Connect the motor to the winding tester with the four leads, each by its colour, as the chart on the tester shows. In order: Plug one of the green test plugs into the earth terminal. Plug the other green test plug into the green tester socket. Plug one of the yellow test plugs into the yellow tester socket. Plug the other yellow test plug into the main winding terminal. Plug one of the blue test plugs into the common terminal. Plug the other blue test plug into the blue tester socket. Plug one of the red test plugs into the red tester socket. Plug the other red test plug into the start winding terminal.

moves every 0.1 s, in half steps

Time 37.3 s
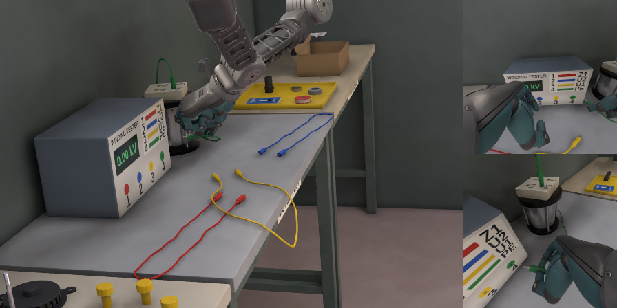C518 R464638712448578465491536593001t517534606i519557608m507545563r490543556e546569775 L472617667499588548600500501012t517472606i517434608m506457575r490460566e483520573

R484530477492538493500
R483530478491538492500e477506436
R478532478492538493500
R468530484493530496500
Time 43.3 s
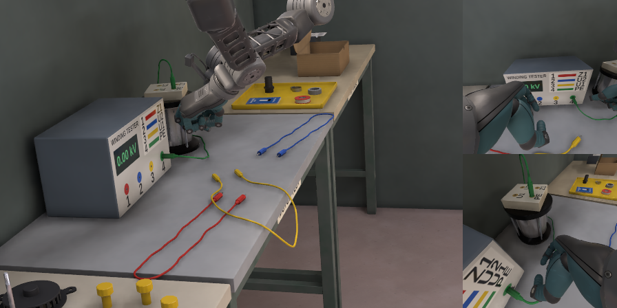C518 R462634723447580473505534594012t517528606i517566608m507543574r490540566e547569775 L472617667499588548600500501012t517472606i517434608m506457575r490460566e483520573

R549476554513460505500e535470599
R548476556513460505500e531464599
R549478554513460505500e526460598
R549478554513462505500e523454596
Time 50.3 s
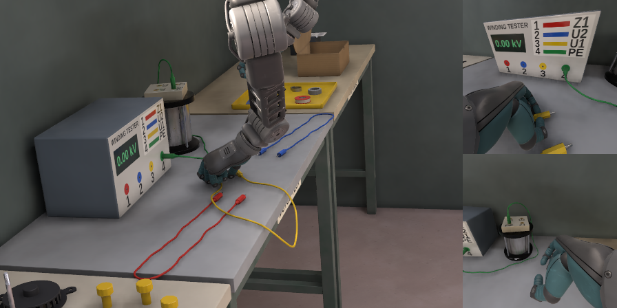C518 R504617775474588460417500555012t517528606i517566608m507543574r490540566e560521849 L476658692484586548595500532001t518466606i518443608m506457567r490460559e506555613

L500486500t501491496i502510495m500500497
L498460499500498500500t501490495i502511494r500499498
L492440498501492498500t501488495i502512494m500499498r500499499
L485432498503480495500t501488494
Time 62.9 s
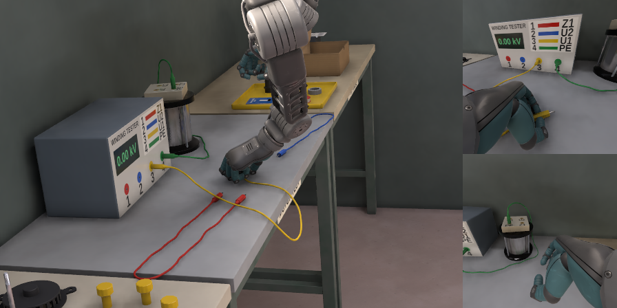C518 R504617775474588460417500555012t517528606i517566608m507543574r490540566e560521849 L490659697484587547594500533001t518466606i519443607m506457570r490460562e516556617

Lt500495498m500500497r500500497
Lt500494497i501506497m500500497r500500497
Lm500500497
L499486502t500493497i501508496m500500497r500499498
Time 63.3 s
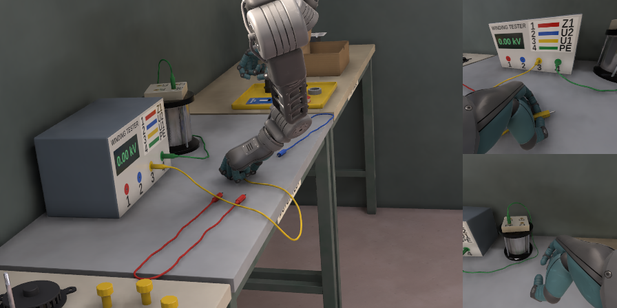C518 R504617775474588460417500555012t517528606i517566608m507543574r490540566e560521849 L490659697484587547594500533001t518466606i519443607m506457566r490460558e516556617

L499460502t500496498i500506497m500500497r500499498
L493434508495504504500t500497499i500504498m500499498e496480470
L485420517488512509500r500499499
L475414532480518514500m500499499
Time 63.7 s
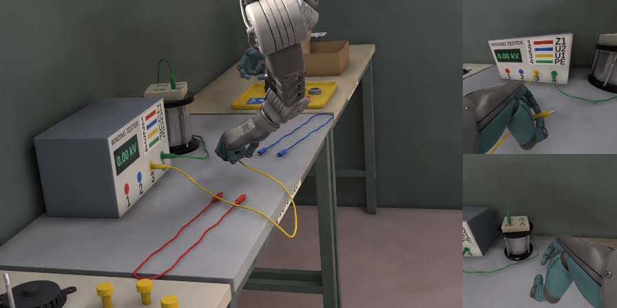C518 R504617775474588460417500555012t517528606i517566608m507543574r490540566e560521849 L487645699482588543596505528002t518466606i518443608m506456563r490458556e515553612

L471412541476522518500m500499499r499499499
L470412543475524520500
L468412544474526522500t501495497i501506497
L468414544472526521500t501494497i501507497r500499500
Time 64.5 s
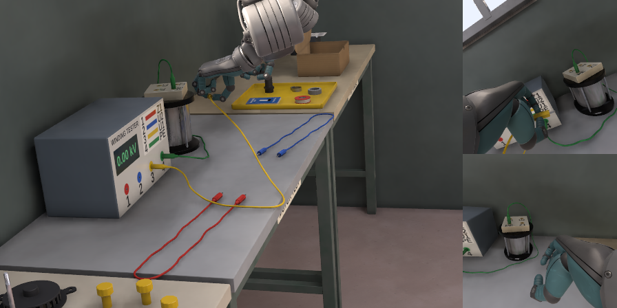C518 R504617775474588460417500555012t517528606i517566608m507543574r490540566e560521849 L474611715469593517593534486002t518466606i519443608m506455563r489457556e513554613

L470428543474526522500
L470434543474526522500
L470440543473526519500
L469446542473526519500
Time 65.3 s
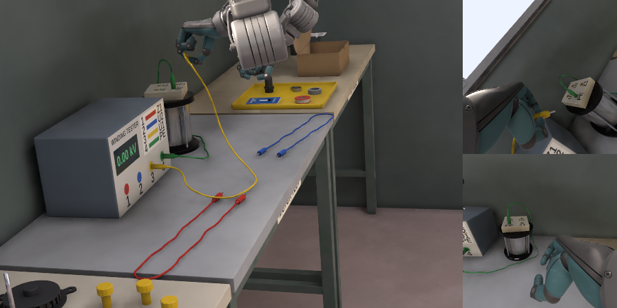C518 R504617775474588460417500555012t517528606i517566608m507543574r490540566e560521849 L461590732446584499568543441002t518466606i519443608m506455563r489457556e507562624

L470482540473526519500
L469488542473526519500
L470494540473526519500
L470500540473526519500
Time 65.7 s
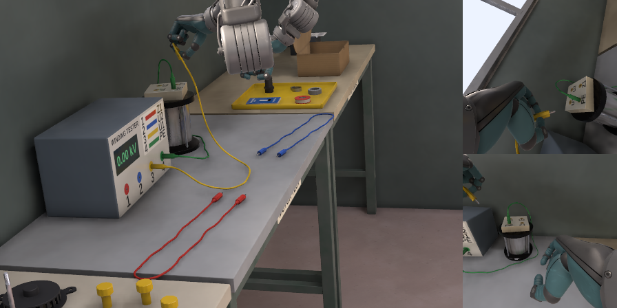C518 R504617775474588460417500555012t517528606i517566608m507543574r490540566e560521849 L455587740435575495550538422002t518466606i519443608m506455563r489457556e501566631

L470508540475526520500
L468514539475526520500
L468518539473526519500
L468522539473526519500e450508526
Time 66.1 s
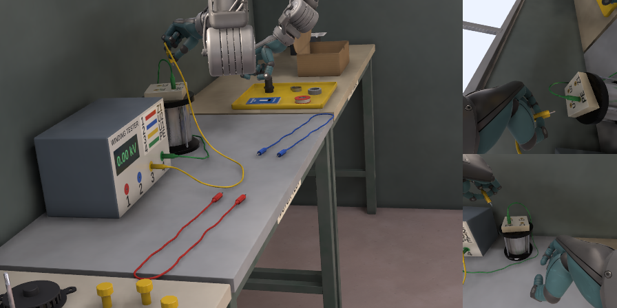C518 R504617775474588460417500555012t517528606i517566608m507543574r490540566e560521849 L448590748424564495530528409002t518466606i519443608m506455563r489457556e492568636

L470522540473526519500e448506525
L470522540473526519500e451502525
L469520537473526519500e453500526
L467524536474524517500
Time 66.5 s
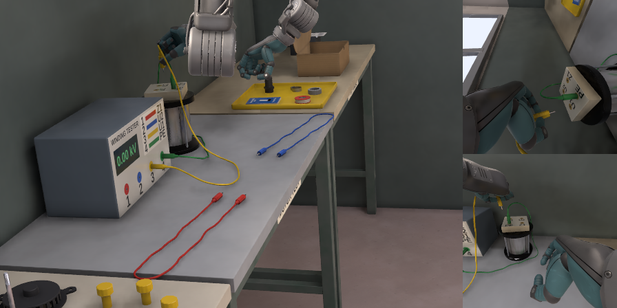C518 R504617775474588460417500555012t517528606i517566608m507543574r490540566e560521849 L442594756415552498510512401002t518466606i519443608m506455563r489457556e483569642

L467526536476524518500t501496498
L468534532480520514500
L467544520488514509500
L473540510494508503500t500495498i501506498
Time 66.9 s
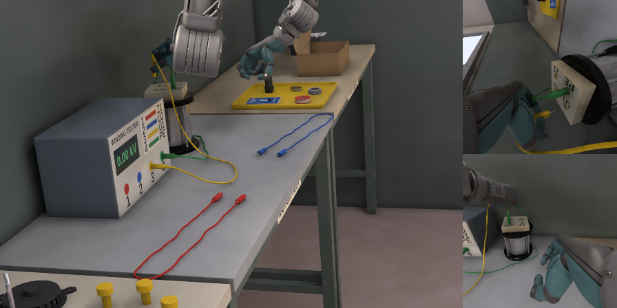C518 R504617775474588460417500555012t517528606i517566608m507543574r490540566e560521849 L435601762410544503497501400002t519466606i519443608m506455563r489457556e475569646

L487524502
Li501506497
L501500498500500500500
hold
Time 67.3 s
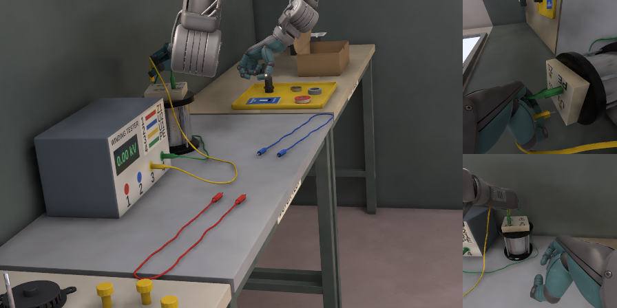C518 R504617775474588460417500555012t517528606i517566608m507543574r490540566e560521849 L434603762410544503496500400002t518466606i519443608m506455563r489457556e474569646

hold
L500500500
L502502501
L505506503500500496500
L511512504502500489500
L510512503
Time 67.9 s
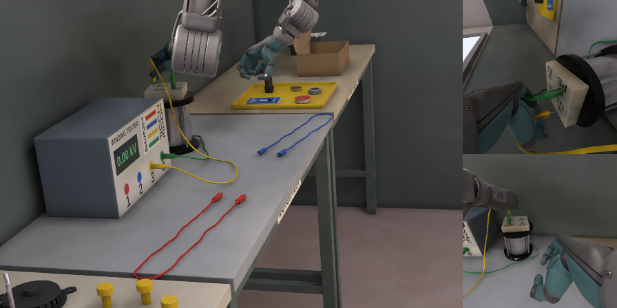C518 R504617775474588460417500555012t517528606i517566608m507543574r490540566e560521849 L435604762412547504496501400002t518466606i519443608m506455563r489457556e475569646

L504512500500500496500
L500510500
L500508500
L500508500
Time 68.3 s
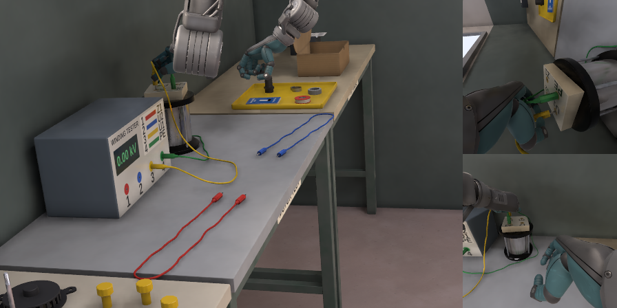C518 R504617775474588460417500555012t517528606i517566608m507543574r490540566e560521849 L436606762413549504496501400002t518466606i519443608m506455563r489457556e475569647

L500508500
hold
hold
Lt501493497i501507497
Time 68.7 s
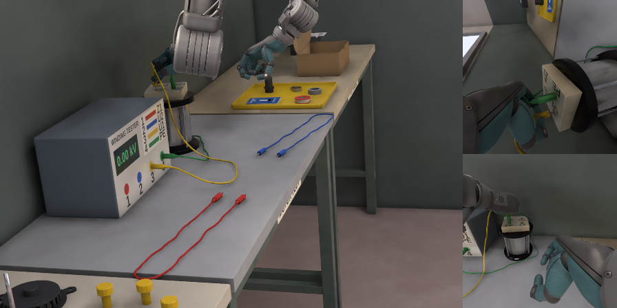C518 R504617775474588460417500555012t517528606i517566608m507543574r490540566e560521849 L436607762413549504496501400002t518466606i519443608m506455563r489457556e476569647

Lt500492496i501508496
Lt501491495i502509495
L501506498t502484492i503515491m500500501r500501501
L504514498t503478487i504520486
L505520496t503476485i504523483
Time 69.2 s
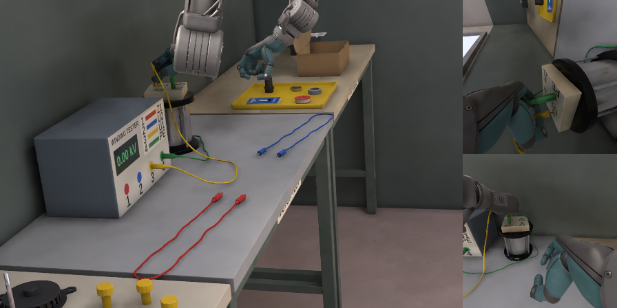C518 R504617775474588460417500555012t517528606i517566608m507543574r490540566e560521849 L436607762413549504496501400001t517465606i519443608m506455563r489457556e476569647

L506526494t505474482i506525480
L504526493m500500499r500499499
L507528492
L508528491
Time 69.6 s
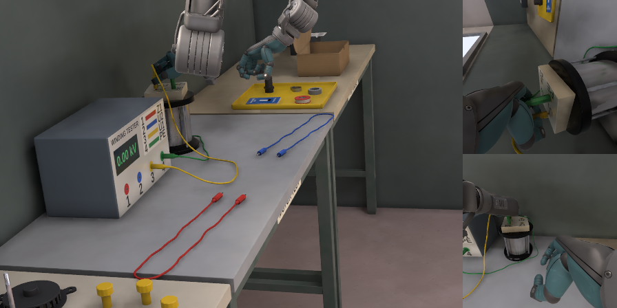C518 R504617775474588460417500555012t517528606i517566608m507543574r490540566e560521849 L436610762412548504496502400000t514464605i518443608m506455563r489457556e477569647

hold
hold
hold
L504504498
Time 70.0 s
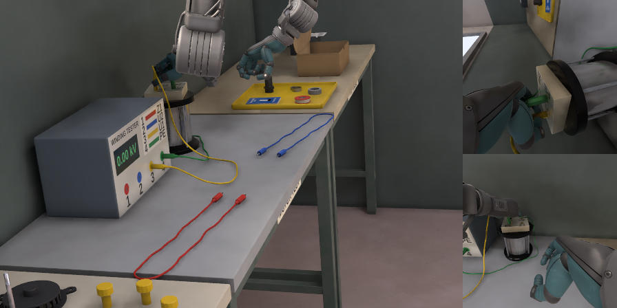C518 R504617775474588460417500555012t517528606i517566608m507543574r490540566e560521849 L436610762413548504496502400000t514463605i518443608m506455562r489457556e477569647

L500494500
L500492500
Lt506475482
Lt504481488i504519486m500501503r500501502
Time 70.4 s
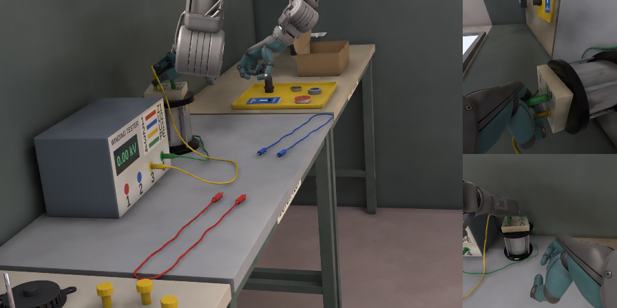C518 R504617775474588460417500555012t517528606i517566608m507543574r490540566e560521849 L436610762413549504496501400000t516464606i518443608m506455563r489457556e476569647

Lt502496497i501504496m500502507r501503506
Lt501506502i499492499m500501507r500501507
Lt501509502i499490499m500501508r500502507
Lt501509503i499490500m500500503r500501505
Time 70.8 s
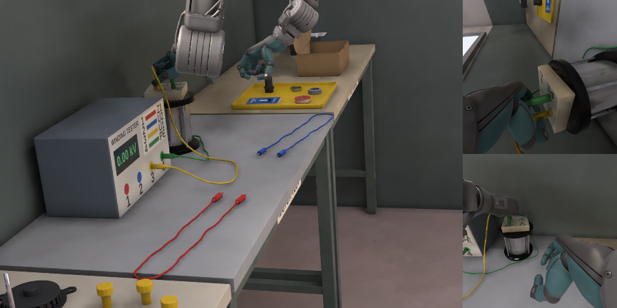C518 R504617775474588460417500555012t517528606i517566608m507543574r490540566e560521849 L436609762413549504496501400010t517471607i518435607m507457572r490459564e476569647

Lt500505499i499493500m500500504
Lt500500499
hold
Li500500501
Li500501501
Li500502501
Li500503500
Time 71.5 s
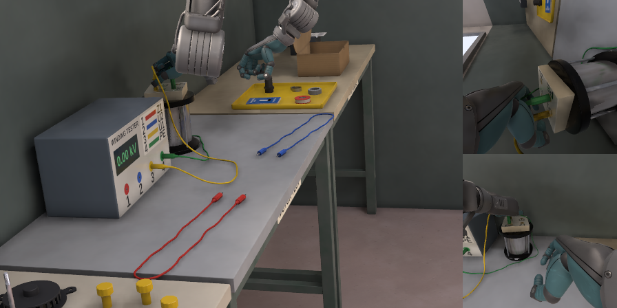C518 R504617775474588460417500555012t517528606i517566608m507543574r490540566e560521849 L436609762413549504496501400013t517472607i517431608m506457574r490460566e476569647

hold
L500498500e492498502
L500492500i500501500
L497490501t500496500i501506500
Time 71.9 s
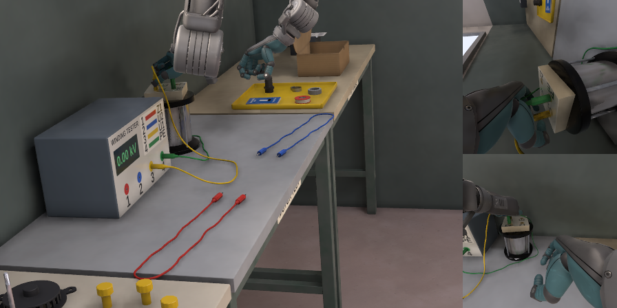C518 R504617775474588460417500555012t517528606i517566608m507543574r490540566e560521849 L436609762413549504496501400012t517472607i517433608m507457574r490460566e475569647

hold
L500498500i501506500
Lt500498500i501506500
Lt500498500i500506500
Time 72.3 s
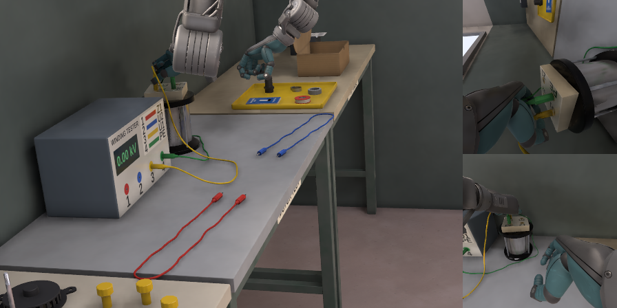C518 R504617775474588460417500555012t517528606i517566608m507543574r490540566e560521849 L436608762413549504496501400005t517468607i518440608m507457574r490460566e475569647

Lt500498500i500506500
Lt500500499i500502499
Lt500497498i501505497m500500499r500500499
Lt501494497i502507496m500500497r500500497
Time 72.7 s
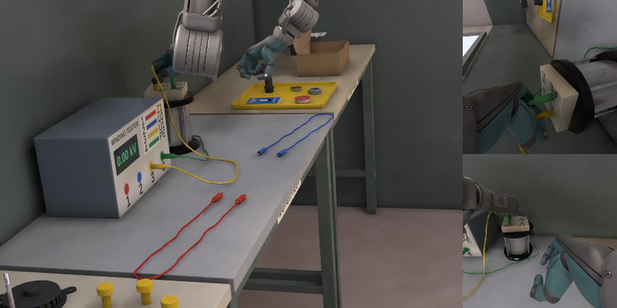C518 R504617775474588460417500555012t517528606i517566608m507543574r490540566e560521849 L436608762413549503496501400003t517468607i518443609m507457574r490460566e475569647

Lt501492496i502509495
Lm500500497r500500497
Li501508496m500500497r500500497
Lm500500497
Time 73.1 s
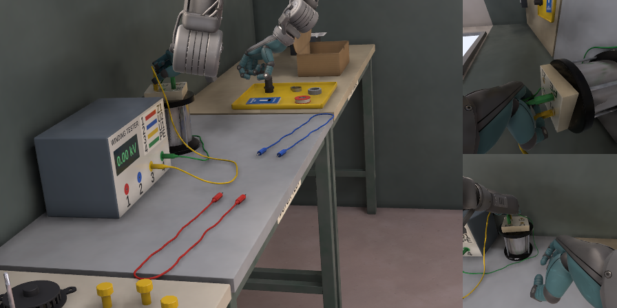C518 R504617775474588460417500555012t517528606i517566608m507543574r490540566e560521849 L436608762413549503496501400001t518466606i519444608m507457571r490460562e475569647

Lm500500497r500500497
hold
L501502498t501490495i502511494m500500497r500499497
L505512496t502482490i504518488r500499499
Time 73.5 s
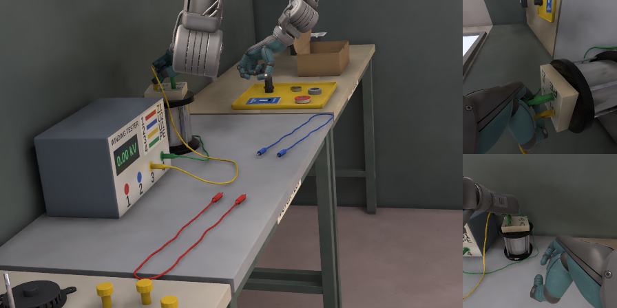C518 R504617775474588460417500555012t517528606i517566608m507543574r490540566e560521849 L436608762413549504496501400001t518466606i519444608m507457567r490460559e475569647

L508522491t503474482i504525479m500499498r500499499
L510528487t503474482i503526478m500499498r500499499
L509530489m500499498
L509528489m500499498r500499499
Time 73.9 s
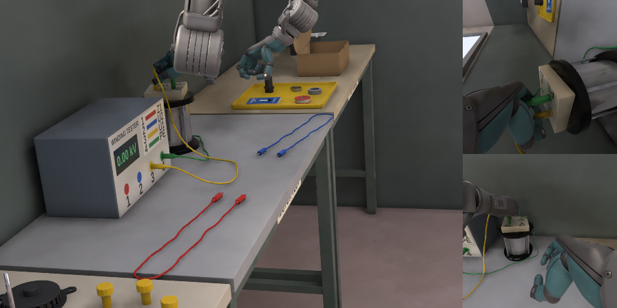C518 R504617775474588460417500555012t517528606i517566608m507543574r490540566e560521849 L436609762412548504496502400000t515464605i518443609m507456564r490458557e476569646

Lr500499499
hold
hold
L505508496
L501494498
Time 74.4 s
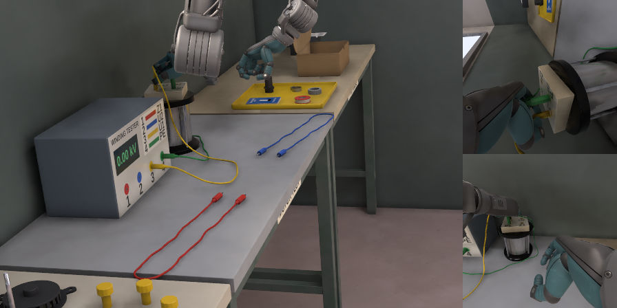C518 R504617775474588460417500555012t517528606i517566608m507543574r490540566e560521849 L436609762413549504496502400000t514464605i518443609m507455563r490457556e476569646

L500492500
Lt506475483
Lt504481488i505520485m500501502r500501502
Lt502496497i501504495m500502507r500502506
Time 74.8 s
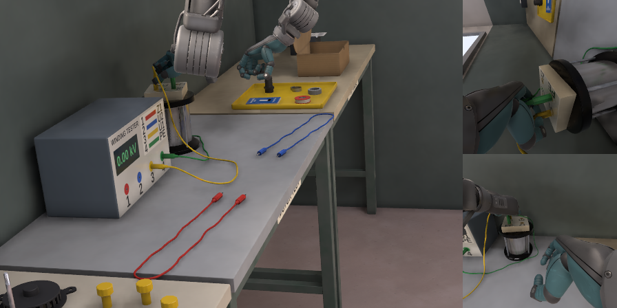C518 R504617775474588460417500555012t517528606i517566608m507543574r490540566e560521849 L436608762413549504496501400000t516464606i518443609m507456564r490458557e476569647

Lt501506502i499492499m500500508r500502508
Lt501509502i499490499m500500509
Lt501510503i499490500r500501505
Lt500505500i499495500
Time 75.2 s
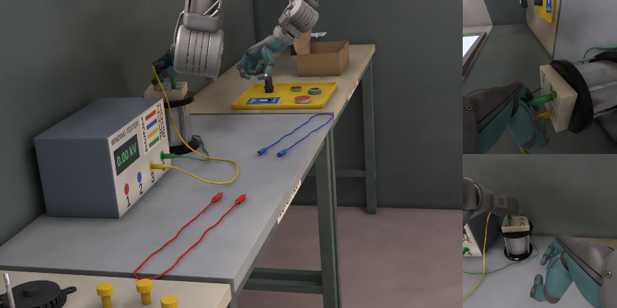C518 R504617775474588460417500555012t517528606i517566608m507543574r490540566e560521849 L436608762413549504496501400014t518474608i517433607m507456574r490460565e476569647

Lt500500499i500499500
Li500502500
L500500500
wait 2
R505518475500498500500 L519480499
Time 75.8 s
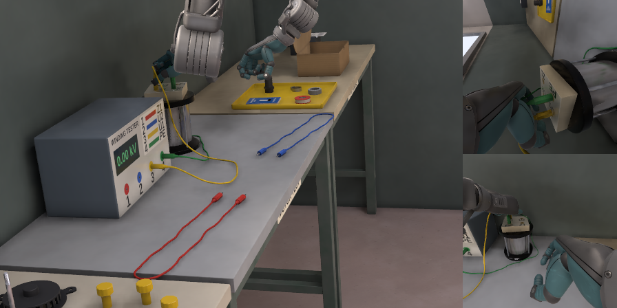C518 R504617775474588460417500555012t517528606i517566608m507543574r490540566e560521849 L436608762413549503496501400013t518473607i517434607m507456574r490460566e476569647

R510536450500496500500 L537460496
R517552427497496501500 L553454489503496495500
R517556422497496501500 L553462480508490491500
R517558419499494502500 L547476472515484486500
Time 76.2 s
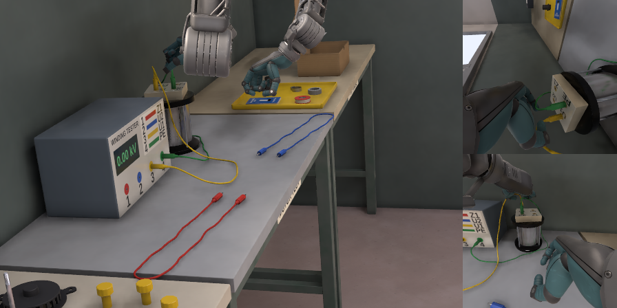C518 R507627761474587458415500553012t517528606i517566608m507543574r490540566e563533841 L446599759415552502501505400013t518473607i517434608m507456574r490460566e481569645

R518560418500494500500 L542490460520480482500e539498469
R518562418500494500500 L538498455522478478500
R514562425499494502500 L538498455523476476500
R510562448 L539500453523476476500
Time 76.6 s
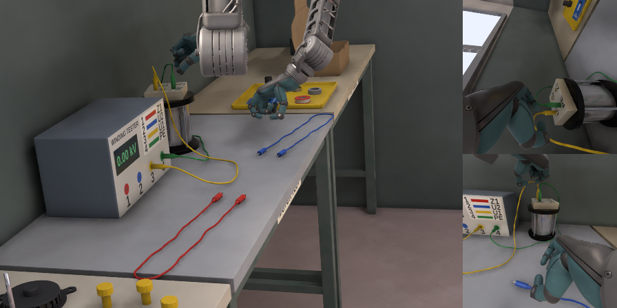C518 R510638747475587457413500550012t517528606i517566608m507543574r490540566e565547827 L453599751423563498516516403013t518473607i517434608m507456574r490460566e489569638

R503558474e489534463 L538498455522476478500
R499538495 L535498456522476478500
L537498457522476478500
L538500455522476478500
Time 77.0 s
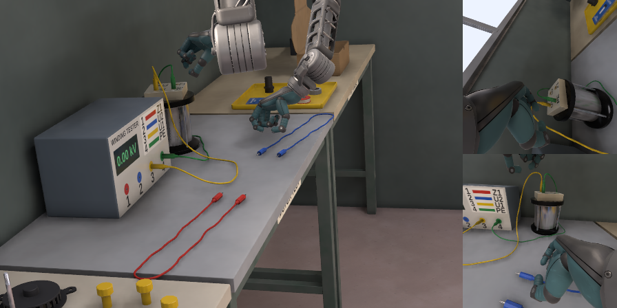C518 R510646743475587457413500549012t517528606i517566608m507543574r490540566e564552822 L462599741436577497537528412013t518473607i517434608m507456574r490460566e497566630

L536500454522476478500
L534500453522476478500
L534502453523478476500
L535502451523478476500e519472455
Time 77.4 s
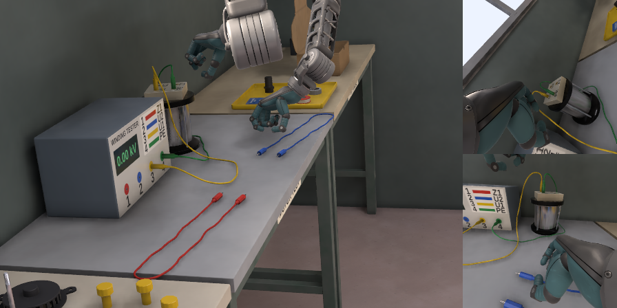C518 R510646743475587457413500549012t517528606i517566608m507543574r490540566e564551822 L470600732450586501556533424013t518473607i517434608m507456574r490460566e504561622

L531502451522476478500
L531504451522476478500
L529504450522476478500
L526506448522478478500
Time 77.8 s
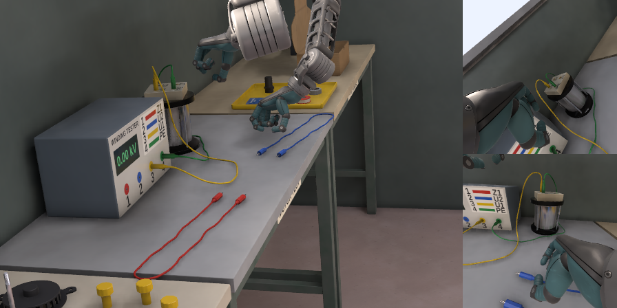C518 R510646743475587457413500549012t517528606i517566608m507543574r490540566e564551822 L476601722463593507573534440013t518473607i517434608m507456574r490460566e508555613

L524508447522476478500
L520510445523476476500
L519512444523476476500
L513514443522478478500
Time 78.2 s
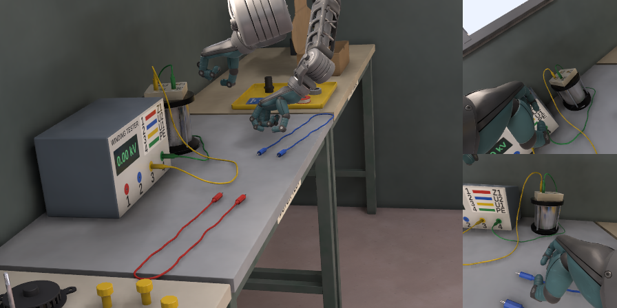C518 R510646743475587457413500549012t517528606i517566608m507543574r490540566e564551822 L480603712475595516585530456013t518473607i517434608m507456574r490460566e508546603

L509516441522476478500
L504520438523476476500
L499524434523476476500
L489530431522478478500e455446458
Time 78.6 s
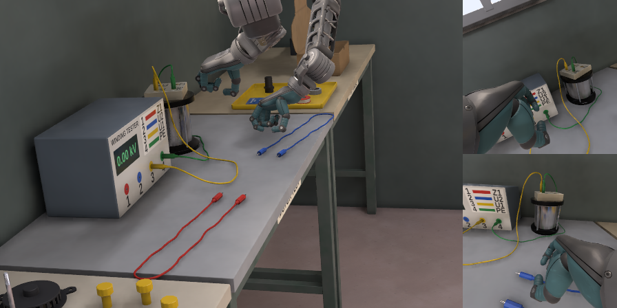C518 R510646743475587457413500549012t517528606i517566608m507543574r490540566e564551822 L481607699488595530595519477013t518473607i517434608m507456574r490460566e504536594

L482534427522478478500e448446463
L477536424522476478500
L476536426523476476500
L480532435521478480500
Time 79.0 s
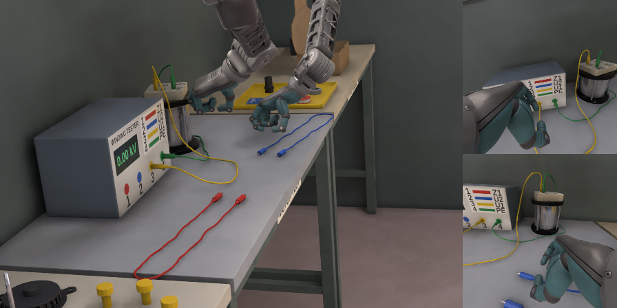C518 R510646743475587457413500549012t517528606i517566608m507543574r490540566e564552822 L477614684497590543600506494013t518473607i517434608m507456574r490460566e494525587

L481528445516482484500
L491516467509490489500
L496506486503496495500
hold
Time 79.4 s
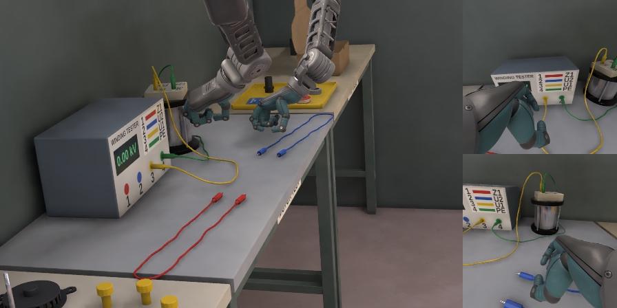C518 R510646743475587457413500549012t517528606i517566608m507543574r490540566e564552822 L475617678500588548600500501013t518473607i517434608m507456574r490460566e489520585

hold
hold
R487520483
R474540469
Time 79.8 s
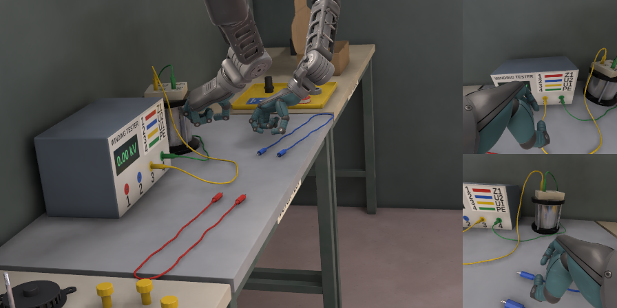C518 R509648741475587457413500549012t517528606i517566608m507543574r490540566e563552821 L476617679500588548600500501013t518473607i517434608m507456574r490460566e489520585

R469548466
R481544477
R491540492501498498500
R497534498
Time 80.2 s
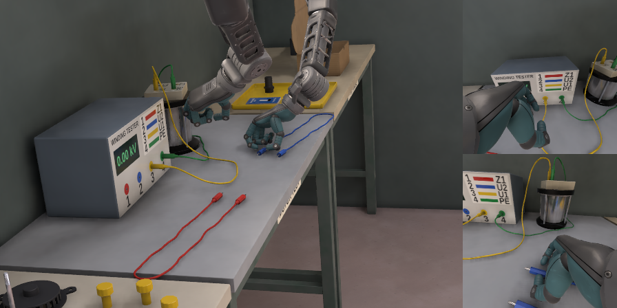C518 R505657737476587457413500549012t517528606i517566608m507543574r490540566e560559813 L476617679499588548600500501013t518473607i517434608m507456574r490460566e489520585

R497520501
R502508501
Rt500504500i500496500
hold
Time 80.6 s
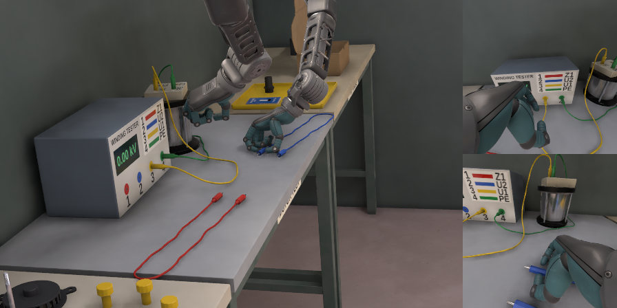C518 R505658737476587457412500548010t518529606i518565607m507543574r490540566e559559812 L475617679499588548600500501013t518473607i517434608m507456574r490460566e489520585

Ri500496501
Rt499503501i500496501
Ri500496501
Rt499502500i500496500
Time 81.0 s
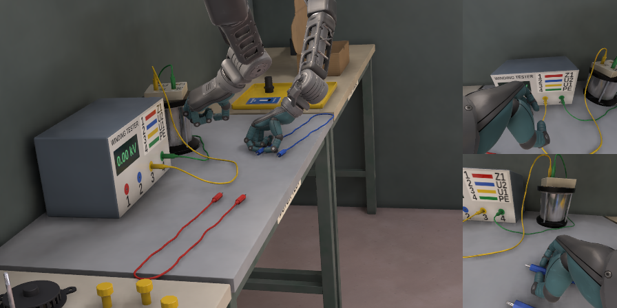C518 R505658737476587457413500548004t518533606i518560608m507543574r490540566e559559812 L476617679499588548600500501013t518473607i517434608m507456574r490460566e489520585

Rt499503500i500495500
R503506499
Rt499499500i500500501
Rt500502499i501498499r500500499
